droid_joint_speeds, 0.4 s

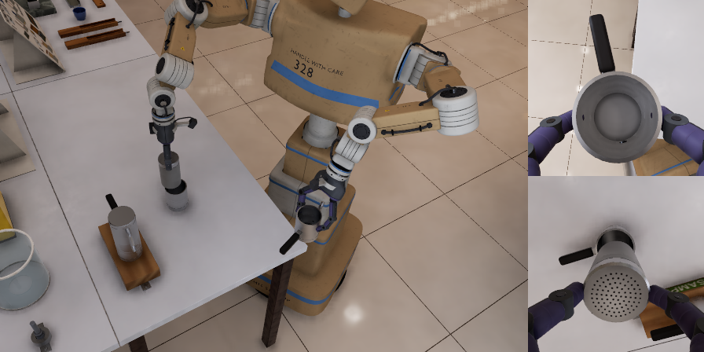R joints 112 16 -129 63 -69 33 95, 503 -279 976, 0 0 -100, 76 65 0, 53, tips 0 -35 146, 0 35 146. L joints 114 25 -121 113 -52 -13 -115, 460 162 959, 42 -15 -90, -34 -94 0, 60, tips 0 40 146, 0 -37 146. Torso joints 517. Base. Camera 1222 372 1965, -61 -29 -74, -50 86 7

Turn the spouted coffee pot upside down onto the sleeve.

[-0.10, 0.05, 0.09, 0.14, 0.05, -0.15, 0.11, 0.70, 0.000, 0.000, 0.000, 0.000, -0.005, -0.002, 0.00, 0.00, 0.00, 0.00, 0.00, 0.00, 0.00, 0.64, 0.000, 0.000, 0.000, 0.000, 0.000, 0.000, 0.000, 0.000, 0.000, 0.000]
